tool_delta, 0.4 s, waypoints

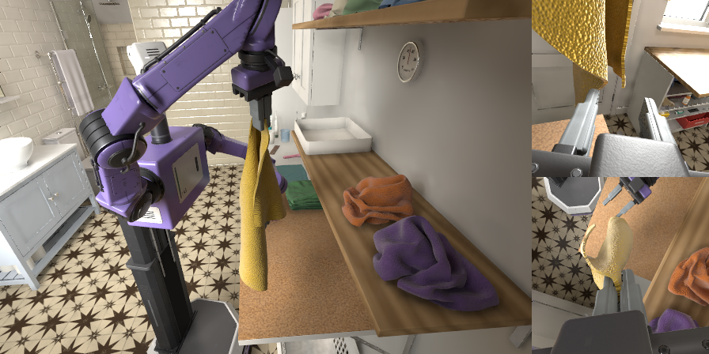R -15 170 569, 0 96 27, 77 -17 61, 7. L -51 537 692, -33 17 -93, -94 0 34, 46. Base. Camera 1647, -2 47 88, 100 3 0

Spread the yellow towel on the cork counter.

R499499500500500502497 L504501568500497500494 B500500500
